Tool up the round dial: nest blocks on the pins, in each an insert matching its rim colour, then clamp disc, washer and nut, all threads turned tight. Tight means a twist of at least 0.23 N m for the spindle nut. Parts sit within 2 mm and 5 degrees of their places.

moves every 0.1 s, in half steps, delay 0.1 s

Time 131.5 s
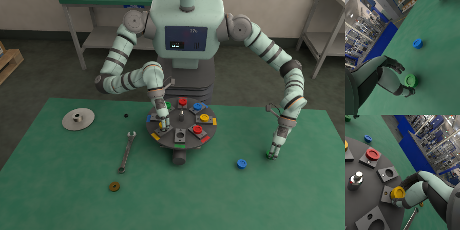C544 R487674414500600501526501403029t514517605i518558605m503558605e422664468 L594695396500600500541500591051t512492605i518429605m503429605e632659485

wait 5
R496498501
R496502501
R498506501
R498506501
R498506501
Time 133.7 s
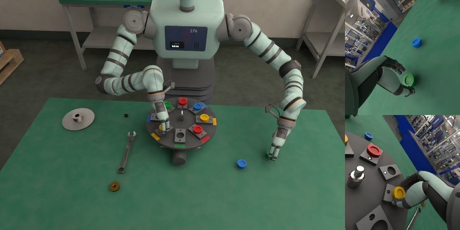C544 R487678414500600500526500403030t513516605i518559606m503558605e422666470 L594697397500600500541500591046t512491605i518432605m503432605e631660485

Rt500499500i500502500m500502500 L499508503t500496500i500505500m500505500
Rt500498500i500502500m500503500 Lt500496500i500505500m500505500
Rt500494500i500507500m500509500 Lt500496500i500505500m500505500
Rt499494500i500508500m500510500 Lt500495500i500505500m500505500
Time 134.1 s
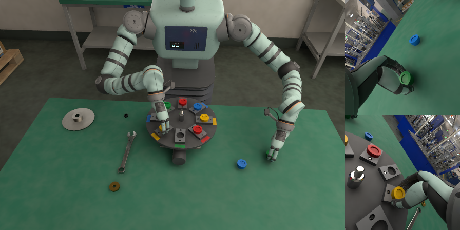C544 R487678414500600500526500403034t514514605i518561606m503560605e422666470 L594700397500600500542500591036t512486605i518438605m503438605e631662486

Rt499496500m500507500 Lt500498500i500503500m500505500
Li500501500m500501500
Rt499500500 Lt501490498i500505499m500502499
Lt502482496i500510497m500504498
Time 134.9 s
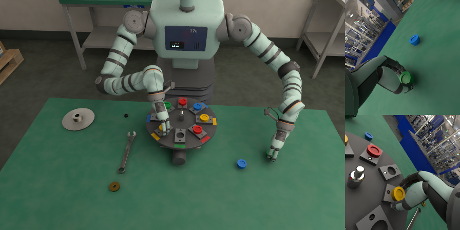C544 R487678414500600501526501403048t512509605i518569606m503569605e422666469 L594700397500600500541500591029t513483604i519441605m503441605e631662486

R491466505 L484460503e498492488
R465464514498504501500 L456448507
R437470526498508501500 L427444508
R418488533500508500500 L408448511
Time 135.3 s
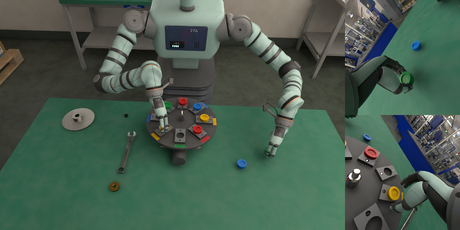C544 R482672416500600500524500403058t512504605i517575606m503575605e416662471 L588692397500600500541500591029t512483604i518441605m504441605e630659482

R408506534502508499500 L400454511
R404516535502510499500 L398458512
R407518537500510500500e439510580 L398460512e455502444
R409516536500508500500e447508584 L398460512e448502442
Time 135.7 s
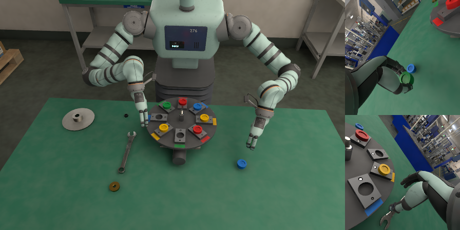C544 R462674423501600500517500402058t512504605i517575606m503575605e401663487 L566682399500600500541500591029t512483604i518441605m504441605e623659471

R409518536501508502500e452502587 L400458511e445496439
R409518536501510502500e457498589 L400458511t503479495e440492438
R409518536500510500500e464496591 L398460512e435488440
R409518536500510500500e470494591 L400462511e429486442
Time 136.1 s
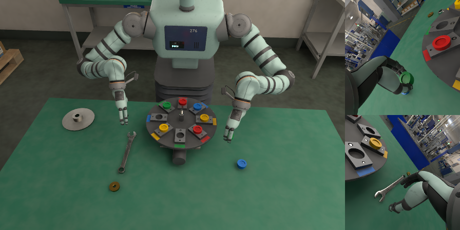C544 R442678431501600500511500401058t512504605i517575606m503575605e391663508 L543674402500600500541500591029t513483604i518441605m504441605e610657458

R409518536501510502500e480494588 L400466511e424486446
R409516536501508502500e489496584 L396476513e418488452
R409516536501508502500e496498580 L396486513e415490462
R411518535501510502500e500500574 L400500511e414498473
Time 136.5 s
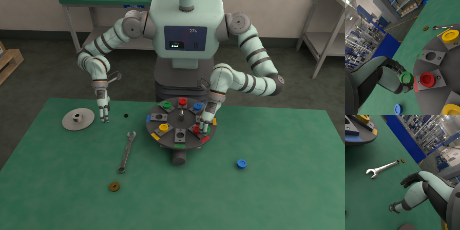C544 R421683439501600500504500400058t512504605i517575606m503575605e388662527 L520668404500600500541500591029t513483605i518441605m504442605e592654447

R411518535501510502500e506500566 L411514512e423506485
R411516537501510502500e508502561 L441524508e448514497
R413516536500510500500e511502551 L472526505
R418518533500508500500e513504542 L493516505
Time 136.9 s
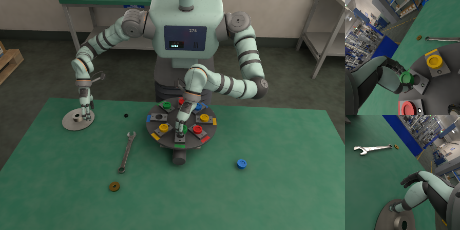C544 R403687446501600500498500400058t512504605i517575606m503575605e390662539 L504672406501600500541500591029t513483605i518441605m504442605e581655445

R426520530501508502500e511506532 L501502502
R447522523
R470520512
R487512505
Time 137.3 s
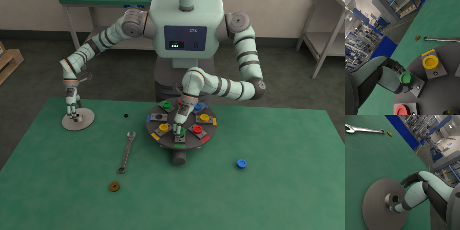C544 R387692452501600500493500400058t512504605i517575606m503575605e392663547 L503674406500600500542500591029t513483605i518441605m504442605e580656446

R499504503
R503500503
hold
R503496501
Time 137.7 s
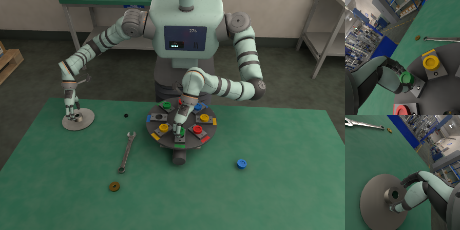C544 R385694453500600500492500400058t512504605i517575606m503575605e393664547 L503674406500600500542500591029t513483605i518441605m504442605e580656446

hold
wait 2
R504496501 L505498502
hold
R505496502
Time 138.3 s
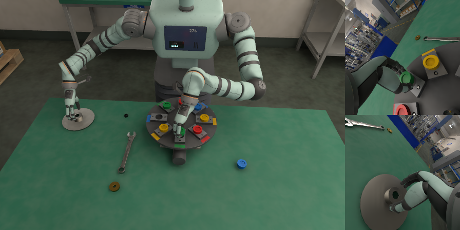C544 R385694452500600500492500400058t512504605i517575606m503575605e393664547 L503674406500600500542500591029t513483605i518441605m504442605e580656446

hold
hold
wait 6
L503500501
L501506504
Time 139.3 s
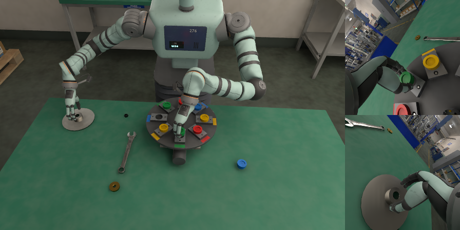C544 R386694453500600500492500400058t512504605i517575606m503575605e393664547 L503674406500600500542500591029t513483605i518441605m504442605e581657446

L501508504
L501506502
L503506501
L503506501
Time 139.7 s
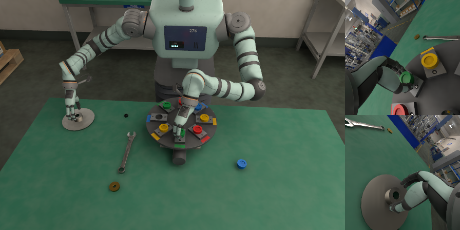C544 R386694453500600500492500400058t512504605i517575606m503575605e393664547 L503676406500600500542500591029t513483605i518441605m504442605e581657447

L503506503t501479494m500508497
L501506504
hold
L501500502
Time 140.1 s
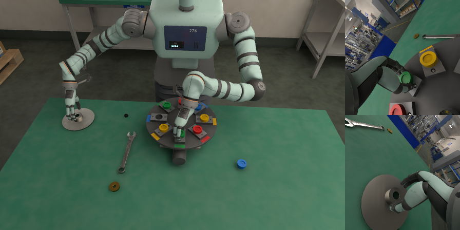C544 R386694453500600500492500400058t512504605i517575606m503575605e393664547 L503678406500600500542500591028t513483604i518441605m503442605e581659447

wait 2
L503498501t501487497i499509498m500505498
Lt500498500i500501500m500501500
Lt500501500i500499500m500499500
Lt500501500i500498500m500498500
Lt500501500i500498500m500498500
Lt500502500i500497500m500497500
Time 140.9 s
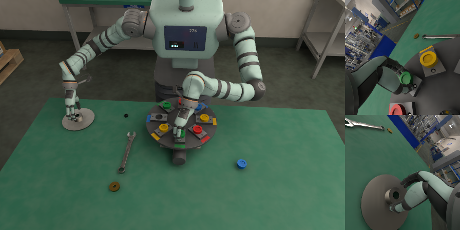C544 R386694453500600500492500400058t512504605i517575606m503575605e393664547 L503678406500600500542500591033t512485605i518439605m503440605e581658447

Lt500507500i500492500m500491500
L503494503t500511500i500488500m501487500
L505480502t500511500i500487500
L510466499500502500500t500504500i500494500m500496500
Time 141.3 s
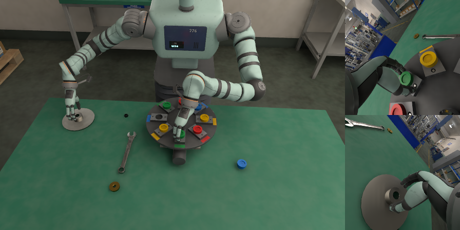C544 R386694453500600500492500400058t512504605i517575606m503575605e393664547 L503677406500600500542500591050t512492605i518430605m503430605e581658447

L538462489500510500500t500499500i499500500
L569468480500518500500i500503500
L588486474500522500500m500501500
L596506471500522500500t500499500
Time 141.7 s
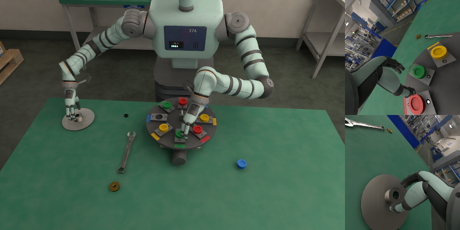C544 R386694453500600500492500400058t512504605i517575606m503575605e393664547 L513671403500600500550500587053t512494605i518428605m503428605e588655447

L594522472500522500500
L591530470500524500500
L589536471500524500500e547516537
L590540473500522500500e538516536
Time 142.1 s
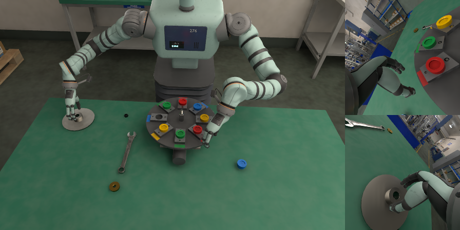C544 R386694453500600500492500400058t512504605i517575606m503575605e393664547 L536678395500600500567500575052t512493605i518429605m503428605e606657456

L590540473500522500500e533512529
L588540474499522498500e525508523
L583542476499522498500
L573540479500520500500
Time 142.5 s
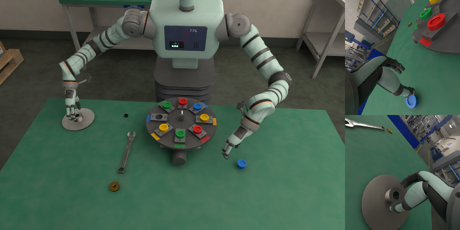C544 R386694453500600500492500400058t512504605i517575606m503575605e393664547 L555687388500600500578500562052t512493605i518429605m503428605e612659462

L552536486500512500500
L529526492
L512516498499502498500
L503506501
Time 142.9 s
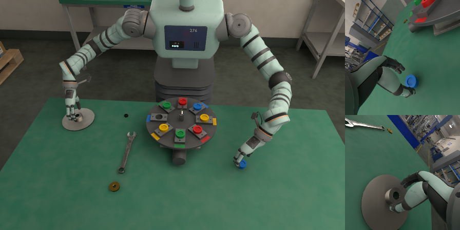C544 R386694453500600500492500400058t512504605i517575606m503575605e393664547 L563694386499600501581500558052t512493605i518429605m503428605e613660463

L501500502
hold
hold
L500510500t500496500i500505500m500505500
L502522499
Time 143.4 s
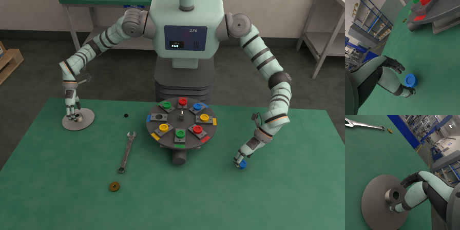C544 R386694453500600500492500400058t512504605i517575606m503575605e393664547 L563695386500600500582500558052t512493605i518429605m503429605e613661463

L503522501t500496500i500505500m500505500
L501516502t500496500i500505500m500505500
R501496502 L501508502t500496500i500505500m500505500
Lt500496500i500505500m500505500
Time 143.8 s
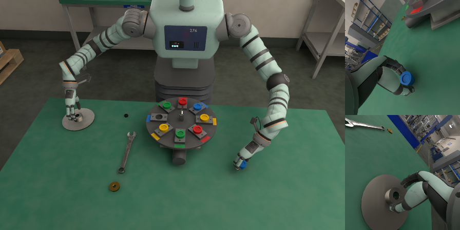C544 R386694453500600500492500400058t512504605i517575606m503575605e393664547 L563700386500600501582500558040t513488605i518436605m503435605e612663464

L501498502t500496500i500505500m500505500
Lt500495500i500505500m500505500
Lt500495500i500503500m500505500
Lt500499500i500501500m500501500
Lt501492499i499506499m500502499
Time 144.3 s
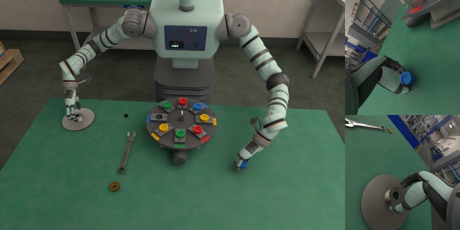C544 R386694453500600500492500400058t512504605i517575606m503575605e393664547 L563700386500600500582500558032t513485605i518440606m503441606e611663464

Lt501484496i499511497m500504498
Lm500505498
Lt501484496i500511497m500506498
L501494502
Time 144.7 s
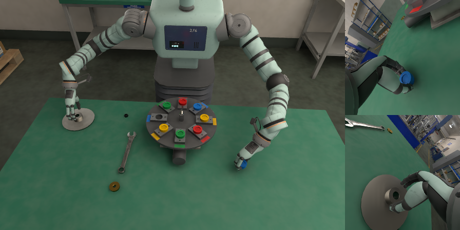C544 R386694453500600500492500400058t512504605i517575606m503575605e393664547 L563700386500600501582500558029t512483604i518441605m503442605e611663464

L499480503
L492462507498502501500
L472444518498506501500
L451432530500508500500
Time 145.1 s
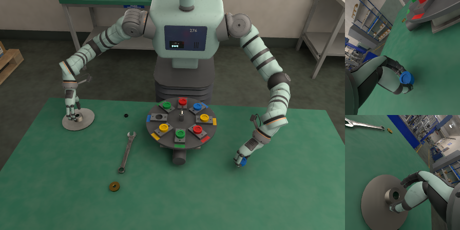C544 R386694453500600500492500400058t512504605i517575606m503575605e393664547 L561695387500600500582500557029t512483604i518441605m503442605e612662463

L437432539500510500500t502482496i499512497
L430436541500510500500t502480495i499514496m501506498
L428438542502510499500t502478495i499515496m501507498
L427440545503510501500e478484472
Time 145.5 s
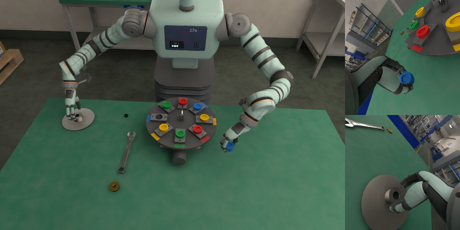C544 R386694453500600500492500400058t512504605i517575606m503575605e393664547 L547681395501600499586500551029t512483604i518441605m503442605e613657460

L425442545501510502500
L423444546501510502500
L419456547501510502500
L416470550500512500500
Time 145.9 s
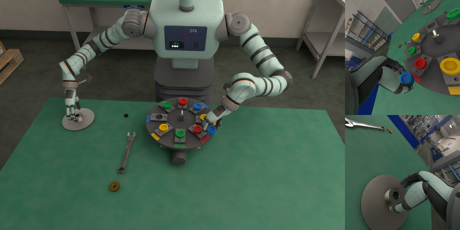C544 R386694453500600500492500400058t512504605i517575606m503575605e393664547 L530669405500600500590500544029t512483605i518441605m503442605e607652453

L414476551500512500500
L414480551501510502500e442498474
L414484551501510502500e437502477
L414488551501510502500t502482495i499513496m500506498e433498479
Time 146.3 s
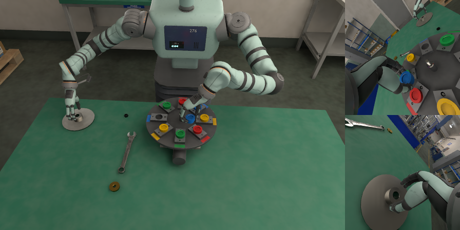C544 R386694453500600500492500400058t512504605i517575606m503575605e393664547 L510665416501600500593499537029t512483605i518441605m503442605e597650447

L415498553501510502500t502484496i499512497e433502483
L417510552501510502500e431510490
L423526546500510500500t501484497i499511498m500505499e434522500
L432538541498508501500t501482496i499512497
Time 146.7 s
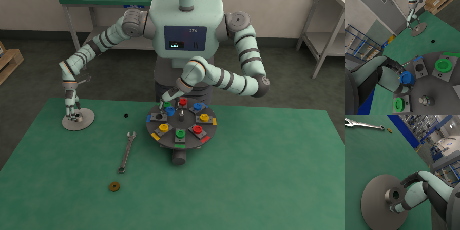C544 R386694453500600500492500400058t512504605i517575606m503575605e393664547 L491666427501600500596499529029t513484604i518441605m503442605e582650443

L455538530499506503500t501480495i499514496m501506498
L478528516t502478494i499515495m501507497
L494516506t502481495i500513496m501506498
Lt501484497i500511497m500504499
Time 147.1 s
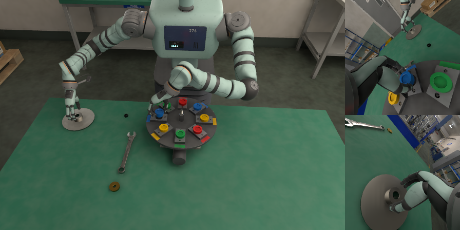C544 R386694453500600500492500400058t512504605i517575606m503575605e393664547 L482674432500600500597500526029t512483604i518442605m503443605e573656445

hold
hold
hold
hold
hold
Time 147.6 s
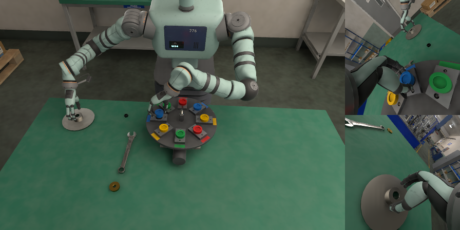C544 R386694453500600500492500400058t512504605i517575606m503575605e393664547 L482674432500600500597500526029t512484605i518442605m503442605e573656446

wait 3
L500500500
L497502499
hold
L501502502
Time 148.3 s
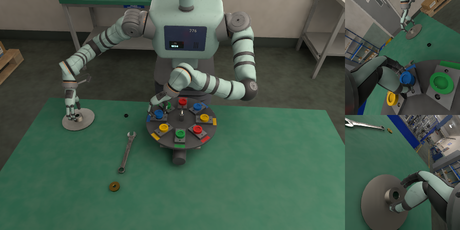C544 R386694453500600500492500400058t512504605i517575606m503575605e393664547 L481675432500600500597500526029t512484605i518442605m503442605e572657446

L503504503
L503506503
L503506501
L503506501t503484496
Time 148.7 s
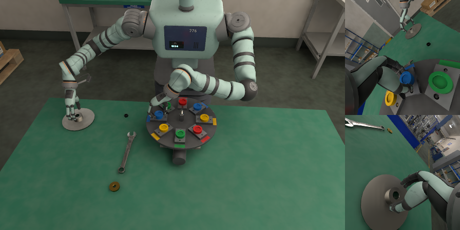C544 R386694453500600500492500400058t512504605i517575606m503575605e393664547 L481677432500600500597500526029t512484605i518442605m503442605e572658446

L501508502
L501506502
hold
Lt502482496i499512497m500505498
Lt502480495i499513496m501506498
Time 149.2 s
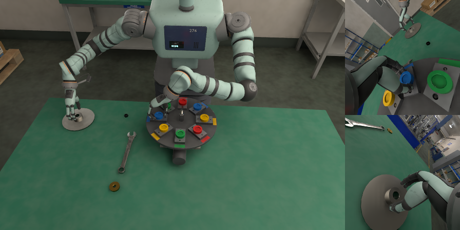C544 R386694453500600500492500400058t512504605i517575606m503575605e393664547 L481678432500600500597500526029t513484604i518442605m503442605e572659447

Lt502478494i499514496
R503504501t500503500i500497500m500495500 Lt501487498i500508498m500503499
R501518502 L503498501t500499500i500501500m499500500
R501524502m500495500 Lt500501500i500499500m499499500
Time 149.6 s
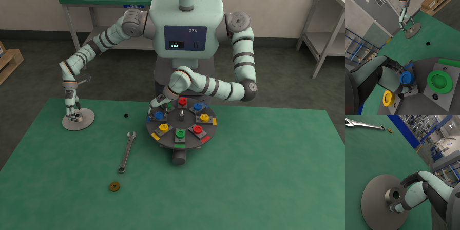C544 R386695453500600500492500400055t513505605i517573606m503573605e394665547 L481678432500600500597500526029t513484604i518441605m503442605e572659447

R501522502t500503500i500497500m500495500 Lt500502500i500498500m500498500
R503516501m500495500 Lt500502500i500498500m500498500
R503506501i500497500m500495500 Lt500502500i500497500m500497500
Rt500503500i500497500m500495500 Lt500508500i500490500m500489500
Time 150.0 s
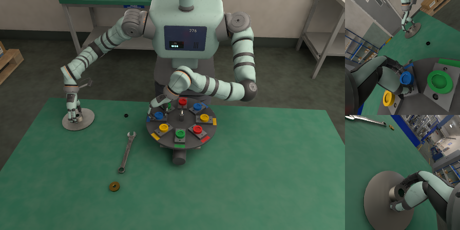C544 R386700453501600500492500400048t513508605i517570606m503567605e395667548 L481678432500600500597500526034t513486605i518440605m503441605e572659447

Ri500496500m500495500 L501496502t500508500i500489500
Rt500503500i500496500m500495500 Lt500507500i499489500m501492500
Rt500503500i500495500m500499500 Lt500501500i499496500
Rt500504500i500494500 Lt500497500i500501500m501500500
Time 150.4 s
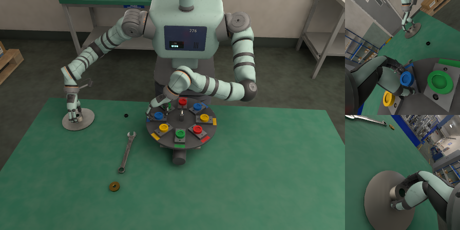C544 R386700453500600500492500400041t513510605i517566606m503563606e395667548 L481678432500600500597500526051t513493605i518429605m503431605e572658447

Rt500504500i500494500 Li500503500
Rt500505499i500496499m500497499 L503498503m500501500
Rt501516497i500489497m500492498
Rt502526493i500482495m501489497
Rt502529491i500480494m501489496
Rt502530491i499479494m501488496
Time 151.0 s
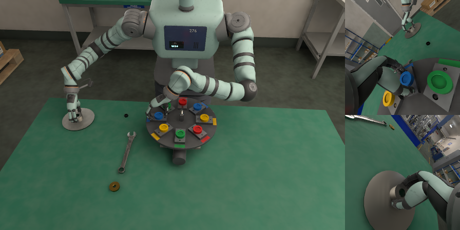C544 R386701453500600500492500400035t513514605i518562605m503561605e395667548 L481678432500600500597500526048t513491605i517430605m504431605e572659447

Rm500487496
hold
R503488501 L503490501
R504476501 L504474501
R518462496498498501500 L514456497500494500500
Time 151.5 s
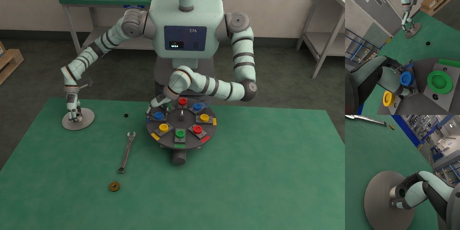C544 R386699453500600500492500400034t513514605i518561605m503560605e395666548 L481677432500600500597500526048t513491605i517430605m504431605e573657446

R540448488498494501500e485486482 L533440486500486500500
R562444478500488500500e481484469 L557438476500480500500
R583448471500484500500e479484457 L575450467500476500500
R593452470500484500500 L586468462500474500500
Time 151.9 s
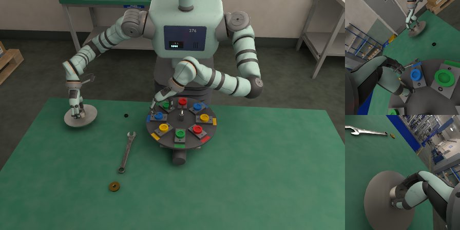C544 R393691450500600500497500400034t513514605i518561605m503560605e392663544 L488666428500600500594500535047t513491605i517430605m504431605e578651443

R598456470500484500500 L589482458500474500500e567492511
R598458472500482500500 L591490458500476500500e565498516
R599458474499482498500 L591494458500476500500e566496519
R599456474499484498500 L591496458499474498500e563494523
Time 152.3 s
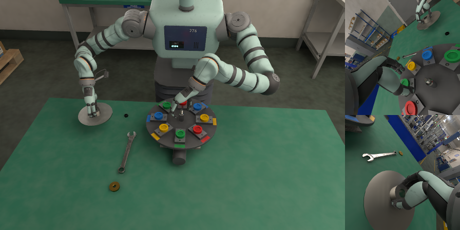C544 R417681442499600500512500401034t513514605i518561605m503560605e386658528 L510662417499600500584501554047t513491605i517430605m504431605e597648446

R602456475499484498500 L592496460499474498500e558494526
R603456479499482498500 L590498460500476500500e554496528
R602456482499482498500 L586498462500478500500e549494525
R602458482500482500500e523490397 L574498468499482498500e537496521
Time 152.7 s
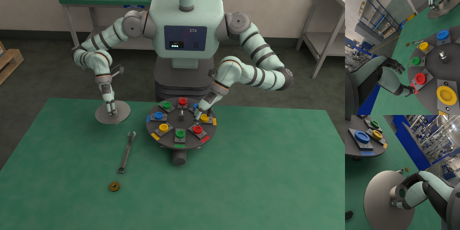C544 R439673436500600500524500403034t513514605i518561605m503560605e387654507 L529662408500600500572500569047t513491605i517430605m504431605e610647452

R602458484500482500500e535492393 L553498477499490498500
R603456485499484498500 L531496487
R604458489499484498500 L513498495
R605460491499482498500e560486403 L503496501500500500500
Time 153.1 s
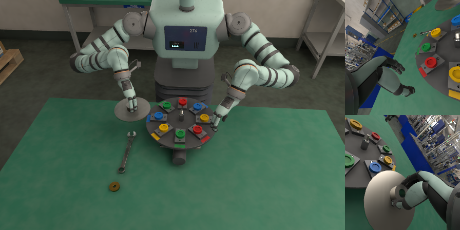C544 R458666433499600500535500406034t513514605i518561605m503560605e392652490 L539662403500600500567500574047t513491605i517430605m504431605e614646455

R606462493499482498500e568488409
R606466495499482498500e573486418
R607474497499482498500e580490426
R606484499499484498500e584498437
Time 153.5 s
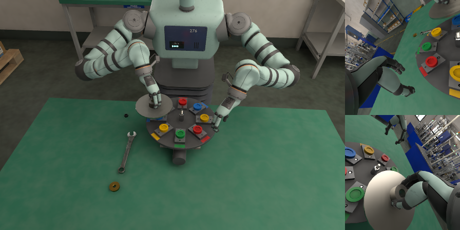C544 R484658430499600500548500412034t513514605i518561605m503560605e411647465 L539662403500600500567500574047t513491605i517430605m504431605e614646455

R604498500499484498500
R585510500499486498500
R549524502
R520524504
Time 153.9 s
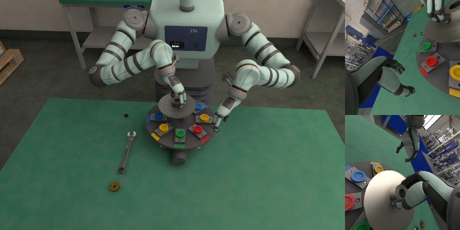C544 R504660429499600500557500418034t513514605i518561605m503560605e425649458 L540662403500600500567500574047t513491605i517430605m504431605e614646455

R504510505499498498500
hold
R499496503
hold
